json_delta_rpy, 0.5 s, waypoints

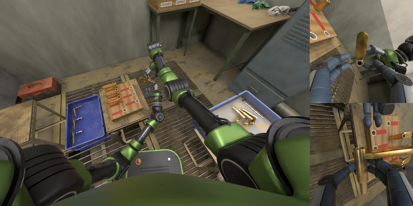R 711 -5 678, -25 44 -86, -23 84 50, 21, tips 0 -19 145, 12 19 146, -12 19 146. L 611 -5 703, 95 30 -8, 23 -47 85, 51, tips 0 35 145, 12 -34 146, -12 -33 147. Base. Head -4 58. Camera 103 -5 1283, 53 -4 -85, -7 -100 0

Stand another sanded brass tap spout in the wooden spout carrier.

{"right": {"position": {"x": -0.1, "y": -0.3, "z": 1.4}, "rotation": {"roll": 0.1, "pitch": 0.1, "yaw": 0.0}, "grip": 0.05, "thumb": {"thumb_x": 0.0, "thumb_y": 15.8, "thumb_z": -6.1}, "index": {"index_x": 0.0, "index_y": -12.5, "index_z": -4.4}, "middle": {"middle_x": 0.0, "middle_y": -12.2, "middle_z": -4.7}}, "left": {"position": {"x": 50.7, "y": 15.0, "z": -7.5}, "rotation": {"roll": 1.0, "pitch": 0.5, "yaw": 0.5}, "thumb": {"thumb_x": 0.0, "thumb_y": 0.2, "thumb_z": 0.0}, "index": {"index_x": 0.0, "index_y": 0.3, "index_z": -0.1}, "middle": {"middle_x": 0.0, "middle_y": -0.1, "middle_z": -0.1}}, "head": {"pan": -0.1, "tilt": 0.0}}
